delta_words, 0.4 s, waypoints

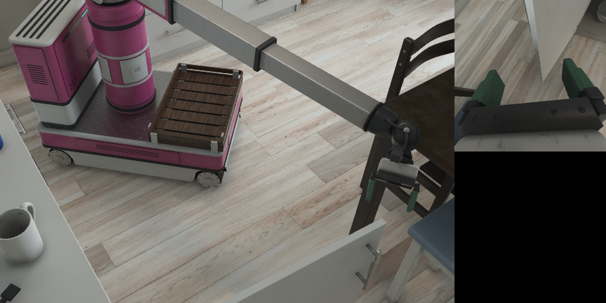R 422 998 791, -31 50 -81, -93 1 36, 94. Camera 1733, 0 72 70, 100 0 0

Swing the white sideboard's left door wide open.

R left 8 up 5 away 14 tipaway 0
